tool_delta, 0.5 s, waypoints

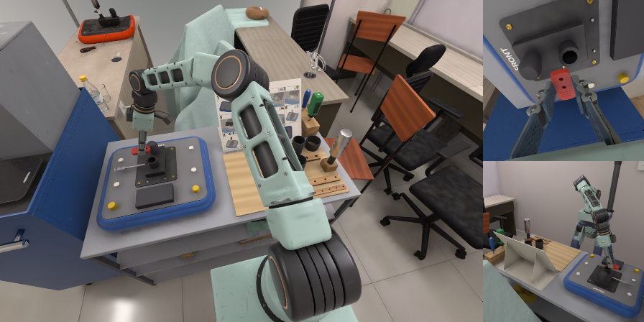R -387 581 536, -37 93 -9, 23 0 -97, 31. Base. Camera 771, 0 78 62, 100 0 0

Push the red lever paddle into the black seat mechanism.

R403504558501499500490 B500500500
